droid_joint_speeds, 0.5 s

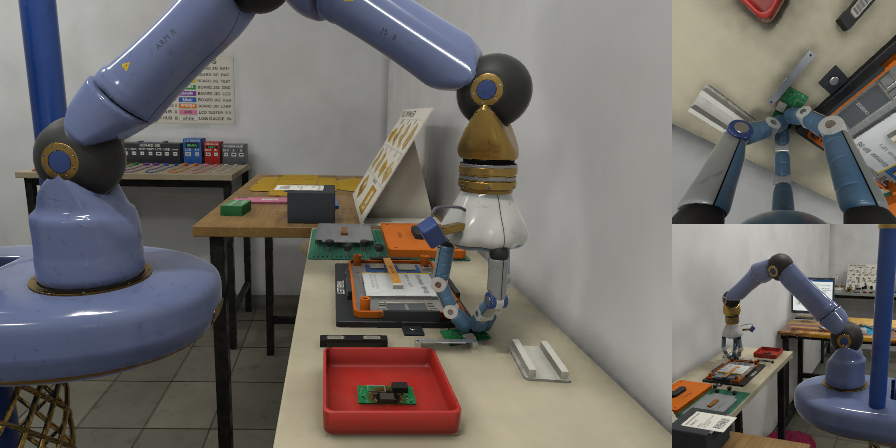R joints 2 41 -23 85 17 57 -128, 566 -154 822, 0 -1 -100, -16 99 -1, 2, tips 0 -3 144, 12 1 146, -12 4 147. Torso joints 425. Base. Camera 398 -673 1047, 1 98 -22, 100 -1 1

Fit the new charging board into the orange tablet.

[-0.03, 0.11, -0.06, -0.18, 0.08, 0.09, 0.43, 1.00, 0.000, -0.002, 0.002, 0.003, 0.002, 0.003, -0.001, 0.002, 0.002, 0.000, 0.000, 0.000, 0.000]
